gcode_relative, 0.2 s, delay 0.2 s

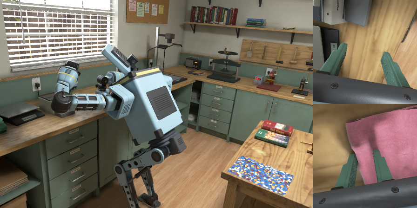R 499 -36 15, 4 0 -100, 0 -100 0, 29. L 435 353 208, 37 0 -93, -93 1 -37, 61. Base. Camera -915 1332 735, 51 -79 -34, -83 -56 7

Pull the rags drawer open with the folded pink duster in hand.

T1 G91 G1 X-0.2 Y-2.6 Z0.1 A-0.3 B-0.2 C0.0 S18.1
